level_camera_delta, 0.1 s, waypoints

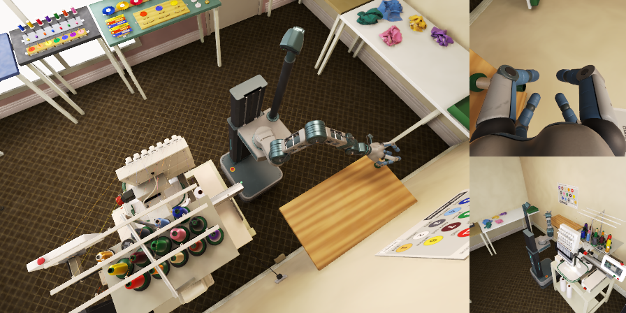R 909 1181 490, 98 17 -13, 3 -70 -71, 51, tips 0 -35 157, 35 0 157, 0 35 157, -35 0 158. Base. Camera 1338, 1 93 38, 100 -1 0

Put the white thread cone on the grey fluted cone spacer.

R499519501500500500501t500499500i500500500m500500500r500500499 B500500500
